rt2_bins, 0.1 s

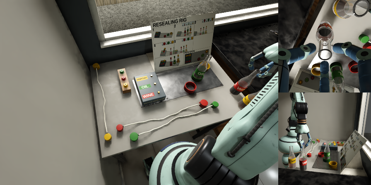R 276 -488 201, 0 0 -100, 0 100 0, 36, tips 0 -26 146, 23 13 146, -22 13 146. Base. Head -17 59. Camera 34 191 698, 49 -15 -86, -29 -96 0

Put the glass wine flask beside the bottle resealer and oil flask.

0 128 128 122 128 128 128 201 128 129 129 128 128 129 128 128 129 128 128 128 128 128
